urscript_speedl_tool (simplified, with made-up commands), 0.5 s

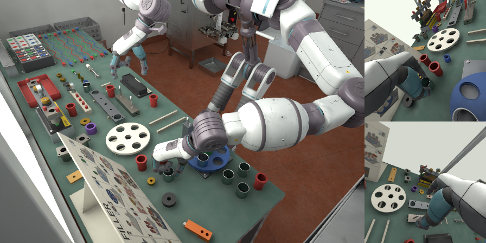R -186 485 814, 0 100 1, -95 0 -32, 61, tips 21 3 153, 21 113 154, 9 55 92. L -24 669 495, 0 100 0, 99 0 -11, 16, tips 22 -32 153, 23 -84 154, 9 -54 90. Base. Camera 710, 2 67 75, 100 -3 0

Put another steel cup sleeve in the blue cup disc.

right: speedl(in_tool([0.000, 0.000, 0.000, 0.00, 0.00, 0.00]), a=5)
right: rq_move(126)
right: set_thumb([0.000, 0.000, 0.000])
right: set_index([0.000, 0.000, 0.000])
right: set_middle([0.000, 0.000, 0.000])
left: speedl(in_tool([0.036, 0.030, -0.133, 0.00, 0.00, 0.23]), a=5)
left: rq_move(252)
left: set_thumb([0.000, -0.004, -0.002])
left: set_index([0.002, 0.006, -0.002])
left: set_middle([0.000, -0.001, -0.010])
set_base([0.000, 0.000, 0.000])
